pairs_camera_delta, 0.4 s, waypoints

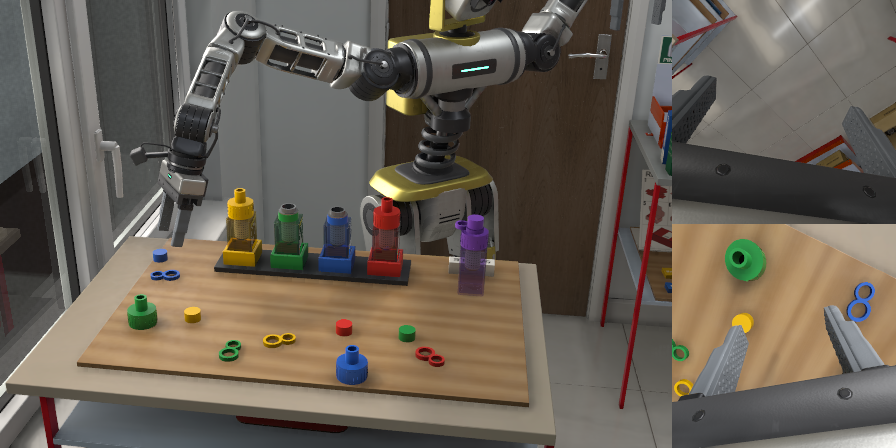R -303 15 1618, -25 93 28, -47 -37 80, 67. L 639 -431 1877, 0 91 42, 88 -20 43, 110. Base. Camera 847, 0 -91 -42

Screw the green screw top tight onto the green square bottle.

R: position x=-45 y=+64 z=-45 rotation rx=-5.5 ry=-34.3 rz=-10.0 | L: position x=+0 y=+0 z=+0 | base forward=+0 left=+0 turn_left=+0.0
